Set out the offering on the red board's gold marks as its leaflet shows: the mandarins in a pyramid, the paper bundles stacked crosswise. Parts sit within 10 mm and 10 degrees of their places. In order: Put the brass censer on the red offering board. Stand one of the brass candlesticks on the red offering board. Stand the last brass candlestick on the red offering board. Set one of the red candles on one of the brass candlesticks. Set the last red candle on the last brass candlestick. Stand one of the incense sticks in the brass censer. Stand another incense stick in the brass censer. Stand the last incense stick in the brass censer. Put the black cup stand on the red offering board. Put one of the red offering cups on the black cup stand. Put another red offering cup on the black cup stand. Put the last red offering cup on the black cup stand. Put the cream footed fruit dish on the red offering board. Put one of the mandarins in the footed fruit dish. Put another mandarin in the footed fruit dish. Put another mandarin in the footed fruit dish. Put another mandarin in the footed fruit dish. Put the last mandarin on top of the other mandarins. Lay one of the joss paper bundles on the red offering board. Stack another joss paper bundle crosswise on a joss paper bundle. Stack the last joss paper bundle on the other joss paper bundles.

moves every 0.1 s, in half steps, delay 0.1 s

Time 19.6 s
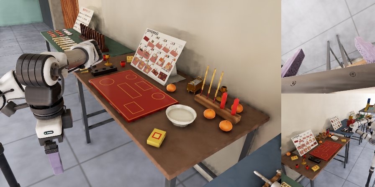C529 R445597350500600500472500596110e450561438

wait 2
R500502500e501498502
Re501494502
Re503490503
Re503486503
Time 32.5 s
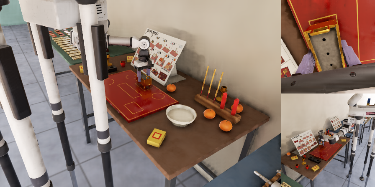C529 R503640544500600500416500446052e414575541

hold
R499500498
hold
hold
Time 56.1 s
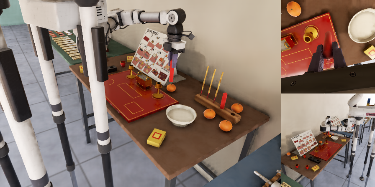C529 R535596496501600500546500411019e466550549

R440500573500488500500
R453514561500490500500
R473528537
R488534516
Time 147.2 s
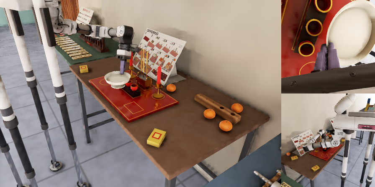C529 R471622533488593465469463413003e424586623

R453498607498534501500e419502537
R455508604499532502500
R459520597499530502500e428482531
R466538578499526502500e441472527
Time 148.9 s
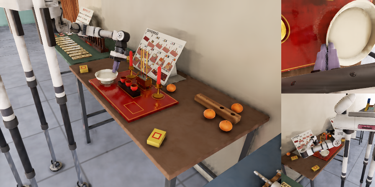C529 R456638568474592472437462432003e397586634

hold
hold
hold
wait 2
R506482507
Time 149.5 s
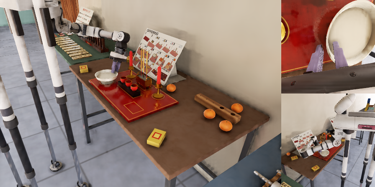C529 R456639568474592472437462432022e397586634

R510462512
R516438518499496498500
R519424522501494498540
R516430527501492496540
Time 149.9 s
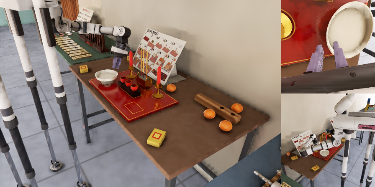C529 R459629571475593471438462431022e397582635

R509448533501490496540e482480509
R504470559502486493540e459492509
R505484586504482491539
R506492604504480491500
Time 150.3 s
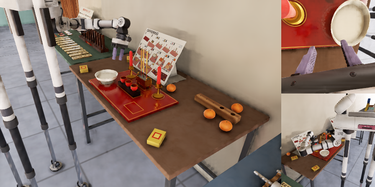C529 R461620581482594471442466426061e393577638

R506496610506480490500
R507498612506480490500
R509500612506480490500
R515500612506478490500
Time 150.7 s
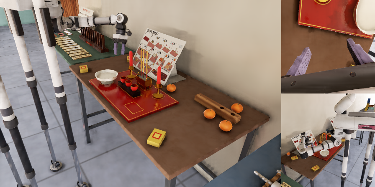C529 R462619604493596472452472417078e381575639

R521502611507478490500
R529502610507480490500e492498500
R538500606507480490500e506500500
R546500603508480492500
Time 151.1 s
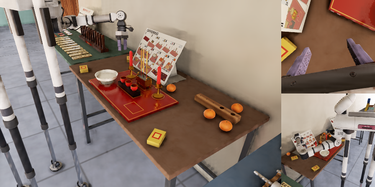C529 R467619627504597476463479409078e376574640

R553500599510480491500
R563500597510480491500
R568500593510480491500
R573502590510480491500
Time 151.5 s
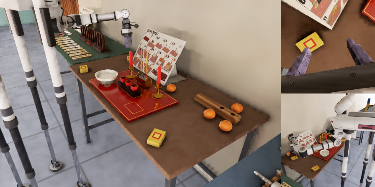C529 R479619648513598482476486404078e382572640

R576504587510478491500
R578506586510478491500
R577510582510480491500
R566520571510482493500
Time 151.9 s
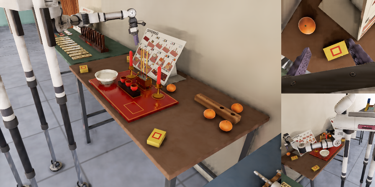C529 R494619667521597490490492401078e397569638

R553532556511484495500
R536554531509486495500
R522572512507486496500
R513570503505490496500
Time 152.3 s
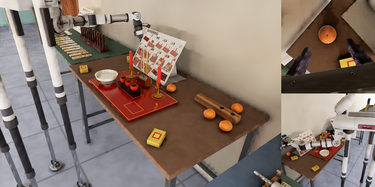C529 R504628676525597498502498400078e410569634

R510552499
R508526498
R504510499
hold
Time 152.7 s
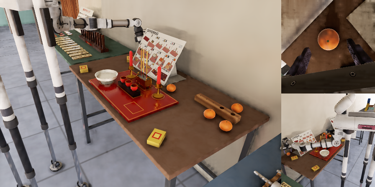C529 R506637677526597501505500400078e412575632

hold
R504512499
R508524500
R511538501
R511542501500500500471
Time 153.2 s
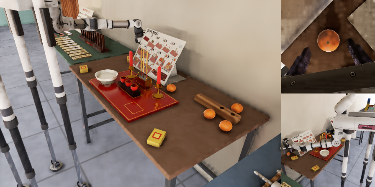C529 R507640677526597501505500400078e413576631

R510538499
R508526500
R504514501
hold
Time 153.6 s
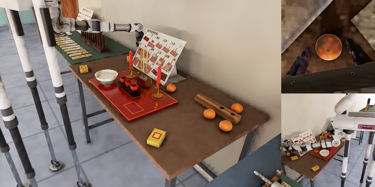C529 R509647677526597501504500400070e418578629

hold
hold
hold
hold
R500484500
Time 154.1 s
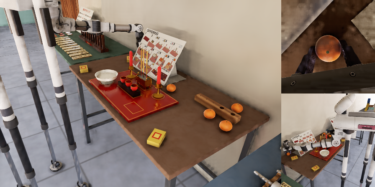C529 R509648677526597501504500400053e418579628

R496468499
R480456495500504500500
R457454489500508500500
R429460483500518500500
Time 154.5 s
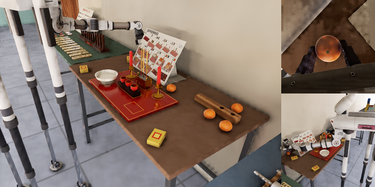C529 R506641676526597501503500400053e414577631

R406468477500528500500e384510533
R394476472498534501500
R392482470498536501500
R390486471498536501500
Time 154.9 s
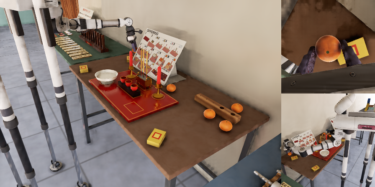C529 R487635671526597497483501401053e391578638

R389490469498536501500
R387490469498536501500
R390490471498538501500
R390490471498538501500
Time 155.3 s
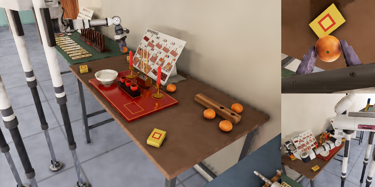C529 R463632666524597491459501409053e368579638

R389490469498536501500
R393490466499534502500
R401490459499534502500
R415490449498534501500e429504468
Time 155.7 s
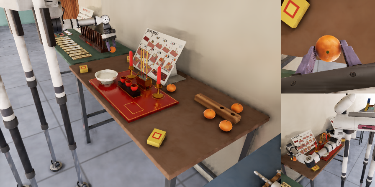C529 R441630659520597485437501422053e348579634

R427488440498532501500e437506468
R445488428498530501500
R463488419498528501500
R482488407498530501500
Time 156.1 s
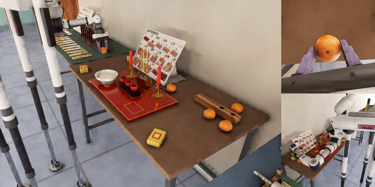C529 R427628646517597481422501438053e334579628

R498488399498532501500
R514488396498534501500
R526488395500536500500
R533490395500536500500e541506522
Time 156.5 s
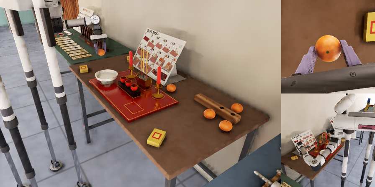C529 R427626625511597477409501458053e331579626

R537490394498536501500
R537490394498536501500
R537490394500534500500
R537490396500534500500
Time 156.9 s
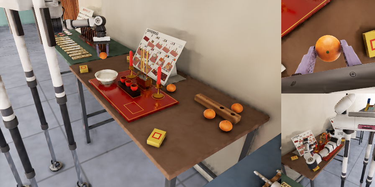C529 R434624603504597475401500483053e342579632

R539490395498536501500
R539494395498536501500
R537500396499534498500e613510516
R533512403499528498500e605518506
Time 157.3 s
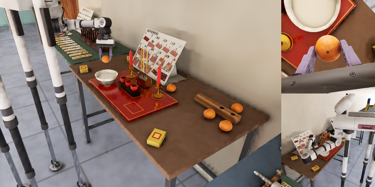C529 R442622581498597475400500508053e362578638

R529522417500522500500e594518501
R519532449
R508536477498504501500
R501522496498500499500
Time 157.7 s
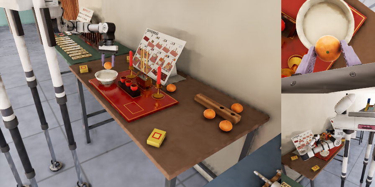C529 R447628566494597476402499521053e382581638

R500508500
hold
hold
R500510500
